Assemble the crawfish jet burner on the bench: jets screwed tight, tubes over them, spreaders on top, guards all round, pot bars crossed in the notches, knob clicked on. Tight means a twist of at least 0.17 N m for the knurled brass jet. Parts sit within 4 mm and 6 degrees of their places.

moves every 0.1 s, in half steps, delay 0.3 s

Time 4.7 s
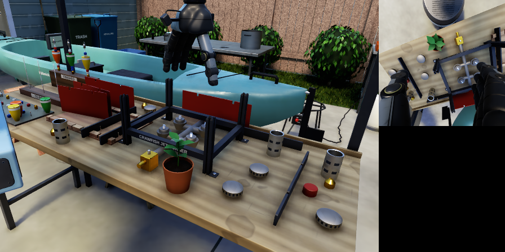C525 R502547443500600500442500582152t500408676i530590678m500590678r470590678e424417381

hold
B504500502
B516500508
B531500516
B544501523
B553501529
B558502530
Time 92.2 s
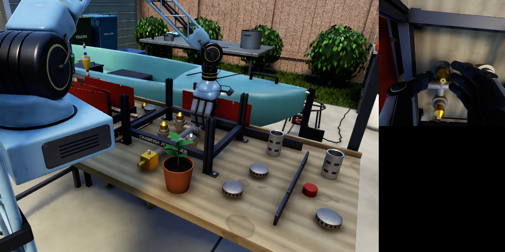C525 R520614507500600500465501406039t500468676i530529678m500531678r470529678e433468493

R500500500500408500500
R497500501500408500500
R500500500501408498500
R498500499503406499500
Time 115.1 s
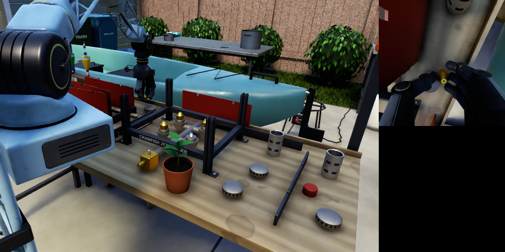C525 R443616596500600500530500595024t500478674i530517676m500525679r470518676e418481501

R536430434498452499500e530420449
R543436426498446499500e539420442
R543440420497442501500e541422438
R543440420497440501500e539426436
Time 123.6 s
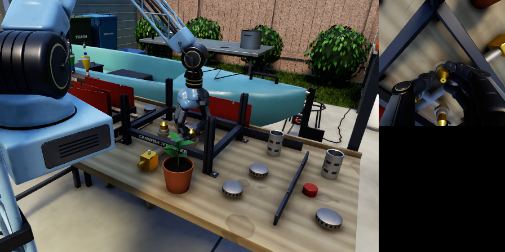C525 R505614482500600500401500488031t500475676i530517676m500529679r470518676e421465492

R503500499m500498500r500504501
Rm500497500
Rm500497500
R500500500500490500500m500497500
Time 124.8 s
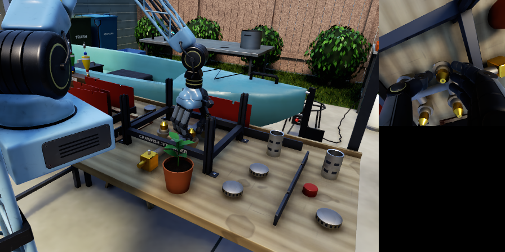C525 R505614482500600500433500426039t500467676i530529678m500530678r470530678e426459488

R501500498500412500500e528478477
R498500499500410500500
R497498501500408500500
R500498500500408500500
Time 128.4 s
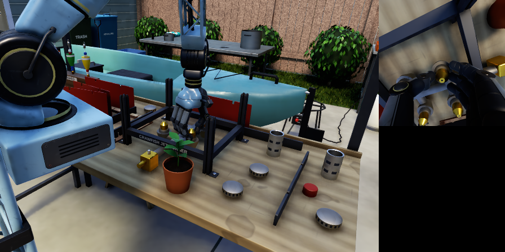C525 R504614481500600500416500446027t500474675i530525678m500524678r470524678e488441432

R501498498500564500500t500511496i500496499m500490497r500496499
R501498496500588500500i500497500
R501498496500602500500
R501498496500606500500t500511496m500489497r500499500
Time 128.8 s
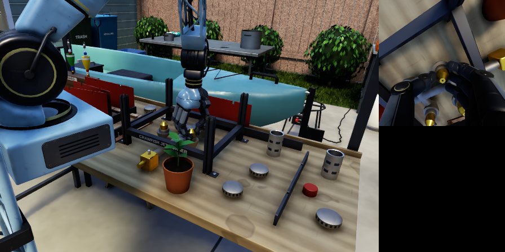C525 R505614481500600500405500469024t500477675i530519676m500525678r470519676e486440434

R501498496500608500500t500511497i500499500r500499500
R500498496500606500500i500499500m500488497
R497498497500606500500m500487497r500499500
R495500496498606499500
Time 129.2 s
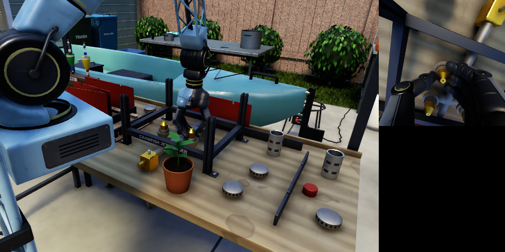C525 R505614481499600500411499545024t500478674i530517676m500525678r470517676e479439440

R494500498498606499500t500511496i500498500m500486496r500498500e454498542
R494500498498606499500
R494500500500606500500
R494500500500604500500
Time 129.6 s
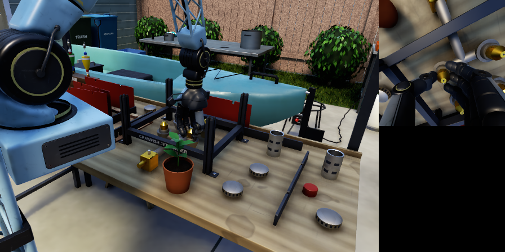C525 R505614480500600501480499598023t500479675i530516676m500526679r470515676e472438447

R493500502499604502500m500484496
R493500502497606501500
R495500502497606501500e449510545
R494500504499604502500
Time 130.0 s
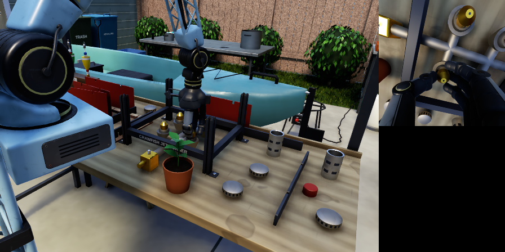C525 R504614480500600501547499588023t500479675i530515676m500526679r470514676e464439453

R496500505499604502500
R496500505499606502500
R496500505497604501500
R498500506499602502500e451520545
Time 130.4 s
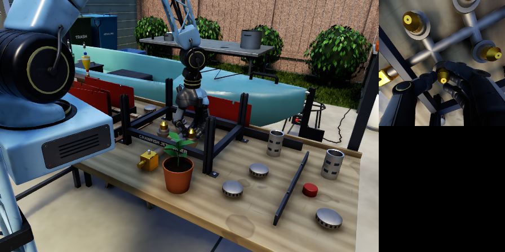C525 R504614481500600501596500528023t500479675i530515676m500526679r470514676e455441461

R500500506499600502500
R500500506499598502500
R500500504499596502500
R500500504499596502500
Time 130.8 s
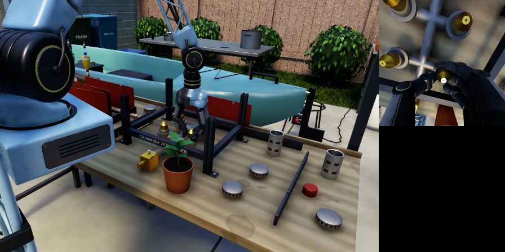C525 R504614482500600500584500445024t500479675i530515676m500526679r470514676e445445470

R503500503499596502500
R503500503500594500500e464528533
R503500503500592500500
R504500501502590501500e468528528
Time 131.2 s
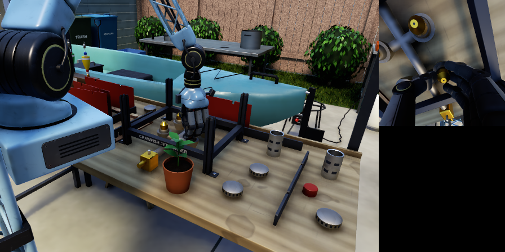C525 R504614482500600500535500406024t500479675i530515676m500526679r470514676e437450478

R504500501502588501500
R502500501502588501500t500506498m500489497
R503500499499588502500t500501500m500498500
R503500499499588502500t500499500i500501500m500501500r500501500e476530525
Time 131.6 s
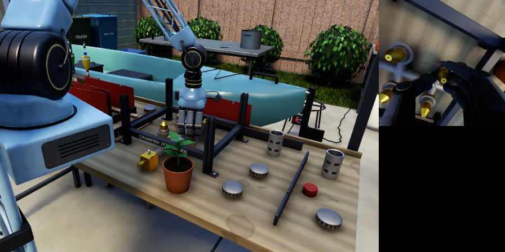C525 R505614482500600500460500408024t500479675i530515676m500526679r470514676e429456485

R503502499500588500500
R501502496500588500500t500499500i500502500r500502500
R501500496500580500500i500502500m500501500r500502500e480526518
R501500496500568500500t500496499i500505500m500504499r500505500
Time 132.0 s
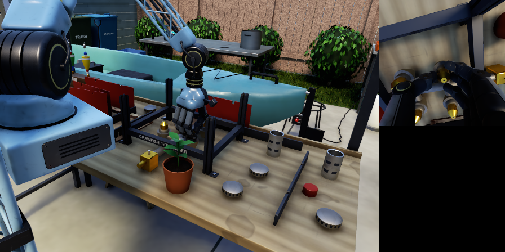C525 R505614482500600500416500446027t500478675i530515676m500528680r470515676e424462490

R499502497500548500500t500491500i500511501m500506499r500511501
R501500498500522500500t500491500i500511502m500504499r500511502
R501500498i500508502m500500499r500509502
Ri500505501m500497499
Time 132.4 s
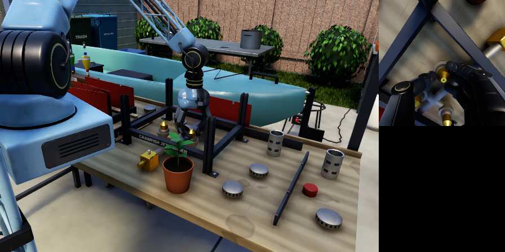C525 R505614482500600500400500493034t500474675i530521676m500532679r470520676e421466493

Rm500497500
R500500500500486500500
R497500501500464500500r500501500e504492495
R497500501500442500500
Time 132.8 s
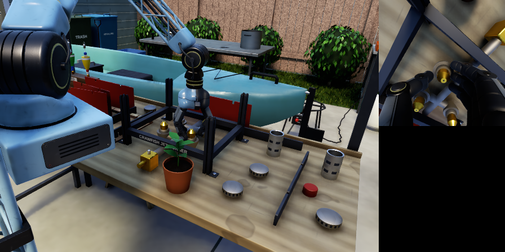C525 R506614481500600500400500494039t500468675i530530678m500531678r470529678e421466493

R498498499500424500500
R498498499500416500500e520474480
R498500499501414498500
R496500500501412498500e523474479
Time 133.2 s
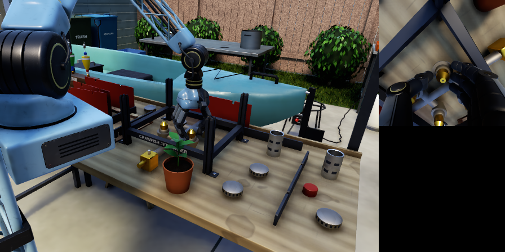C525 R505614482500600500410500457039t500468675i530530678m500530678r470530678e423463490

R498498499500412500500
R500498500500412500500
R500500500500412500500e532474473
R498500499500410500500
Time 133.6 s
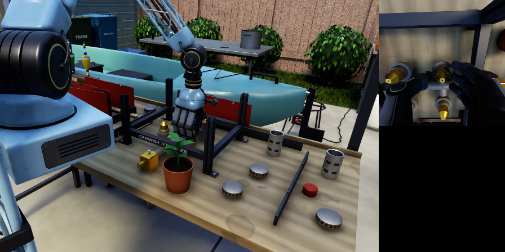C525 R504614482500600500455500411039t500468675i530530678m500530678r470530678e428457486

R498500499500408500500e532476472
R500498500502408501500
R500498500502408501500e535476470
R501498498500406500500
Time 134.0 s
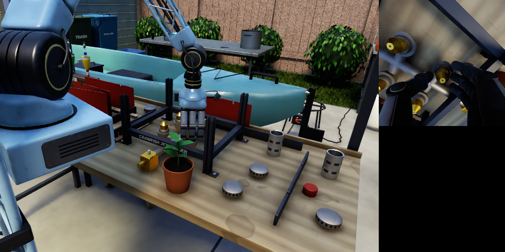C525 R504614482500600500521500402039t500468675i530530678m500530678r470530678e435451480

R498500499501404498500
R500500500501402498500
R501500498500402500500
R498500499500400500500
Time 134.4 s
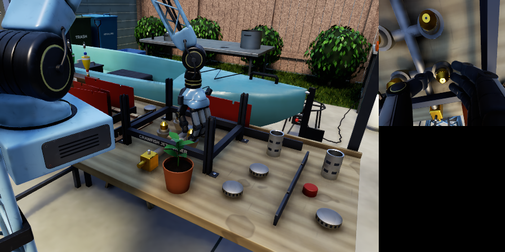C525 R504614482500600500580500439039t500468675i530530678m500530678r470530678e443446473

R498500499500396500500
R501498498500394500500e539486466
R501498498500394500500
R500500500500394500500
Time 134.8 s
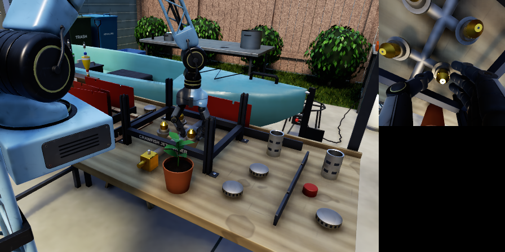C525 R504614481500600500598500521039t500468675i530530678m500530678r470530678e452442465

R501500498500394500500
R501500498500394500500
R501500498500394500500
R500500500500394500500
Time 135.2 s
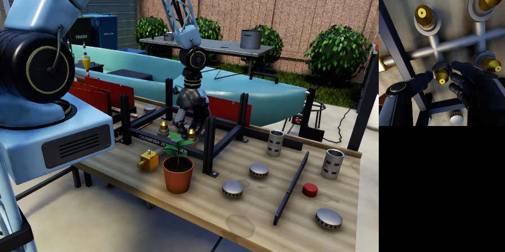C525 R504614481501600500561500579039t500468675i530530678m500530678r470530678e460440457

R500498500500396500500e533496470
R501498498500396500500
R501500498500394500500
R503500499500394500500
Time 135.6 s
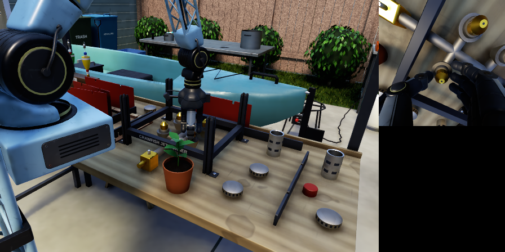C525 R504614481500600500486500599039t500468675i530530678m500530678r470530678e468438450

R502500501500394500500e533502470
R500500500500394500500
R500500500500396500500
R502500501500396500500t500502500i500498500m500497500r500498500
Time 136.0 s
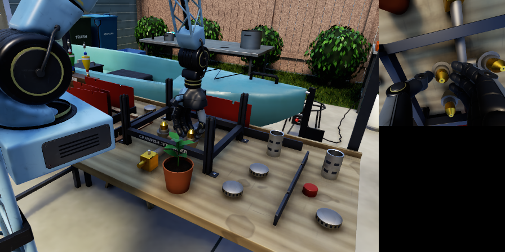C525 R504614481500600500414500550039t500468675i530530678m500530678r470530678e476439443

R500500500500394500500t500504500i500495500m500495500r500495500
R500500500500402500500m500495500e531506469
R500500500500420500500t500504500i500496500m500496500r500496500
R500500500500444500500t500501500i500499500m500499500r500499500
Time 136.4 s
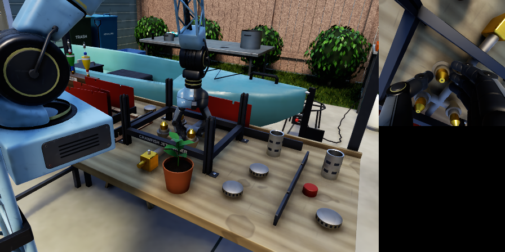C525 R504614481500600500401500483035t500469675i530528678m500528678r470528678e484440436

R500500500500474500500t500507498i500497499m500496499r500497499
Rt500512496i500494498m500493498r500494498
Rt500512496i500493498m500492498r500494498
Rt500507498i500497499m500493498r500497499
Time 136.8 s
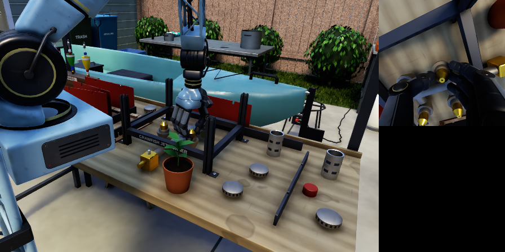C525 R504614481500600500418500443027t500474675i530524677m500524678r470524677e487441432

R498498499500510500500t500510497i500497499m500491497r500497499
R500498500500532500500t500518493i500494498m500486495r500493498
R503500499500558500500t500520492i500493498r500492498
R503498499500584500500t500520492i500493498m500484495
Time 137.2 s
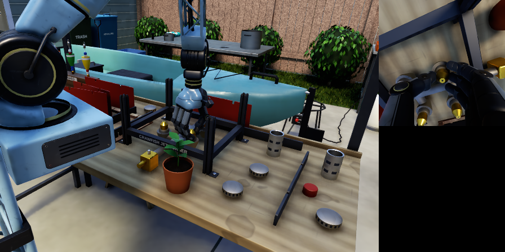C525 R505614481500600500416500446025t500476674i530519676m500524678r470519676e487441432

R501498496500600500500m500482495r500496500
R501498496500608500500i500497500m500481495r500497500
R500498496500610500500t500519493m500480494e459492536
R498498495501610498500i500498500m500479493r500498499
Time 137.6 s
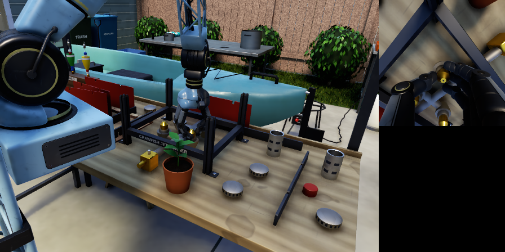C525 R505615481500600500400500499023t500479674i530511674m500526678r470511674e483440437

R497498497501608498500m500478494
R495500496500608500500t500519492i500498500m500477493r500498500
R494500498498608499500
R494500500498608499500
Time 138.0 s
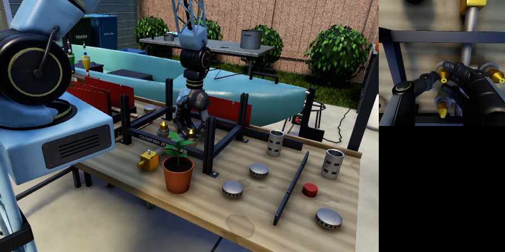C525 R505615480500600501430499571023t500480674i530509674m500526679r470509674e475439444

R494500500498606499500t500519492i500499500m500475493r500499500
R494500500499606502500e455502540
R493500502499608502500
R494500504498608499500
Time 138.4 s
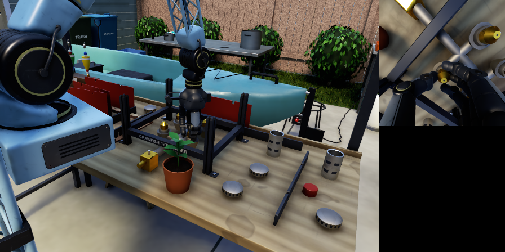C525 R504615480500600501502499600023t500480674i530508674m500527679r470508674e468438450

R494500504497606501500
R494500504497606501500
R496500505497608501500t500519492i500499500m500474492r500499500
R496500505497608501500
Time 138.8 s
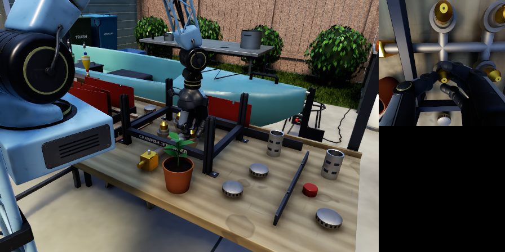C525 R504614480500600501573499568023t500481675i530507674m500527679r470507674e459440458

R498500506499606502500
R500500506499604502500t500519492i500499500m500472491
R500500504499602502500
R500500504499600502500e456524541
